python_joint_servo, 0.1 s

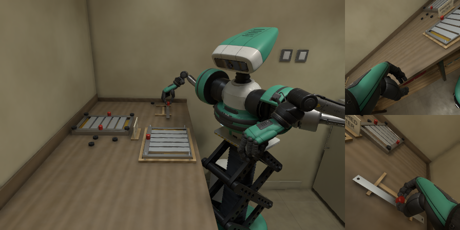R joints -38 13 95 129 74 -90 -16, 112 -579 69, 1 -1 -100, 87 -49 1, 14, tips 15 30 124, 24 58 125, 6 61 125, -10 43 56, -22 42 51. L joints 96 115 -59 140 113 -70 0, 327 310 195, -1 0 -100, -88 48 1, 16, tips 15 -31 125, 23 -61 126, 7 -62 126, -10 -40 66, -21 -39 59. Torso joints 212. Base. Camera 855 682 573, -49 -79 -38, -86 52 3
right.servo_j([-0.664, 0.233, 1.659, 2.254, 1.294, -1.569, -0.272])
right.gripper.move(0.014)
right.move_thumb(0.015, 0.030, 0.124)
right.move_index(0.024, 0.058, 0.125)
right.move_middle(0.006, 0.061, 0.125)
right.move_ring(-0.010, 0.043, 0.056)
right.move_little(-0.022, 0.042, 0.051)
left.servo_j([1.676, 2.009, -1.038, 2.439, 1.971, -1.217, -0.002])
left.gripper.move(0.016)
left.move_thumb(0.015, -0.031, 0.125)
left.move_index(0.023, -0.061, 0.126)
left.move_middle(0.007, -0.062, 0.126)
left.move_ring(-0.010, -0.040, 0.066)
left.move_little(-0.021, -0.039, 0.059)
torso.move(0.212)
base.move(0.000, 0.000, 0.000)

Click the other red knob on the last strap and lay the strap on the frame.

right.servo_j([-0.657, 0.214, 1.637, 2.260, 1.277, -1.554, -0.281])
right.gripper.move(0.000)
right.move_thumb(0.016, 0.043, 0.120)
right.move_index(0.023, 0.053, 0.123)
right.move_middle(0.006, 0.054, 0.123)
right.move_little(-0.021, 0.042, 0.051)
left.move_little(-0.021, -0.039, 0.058)
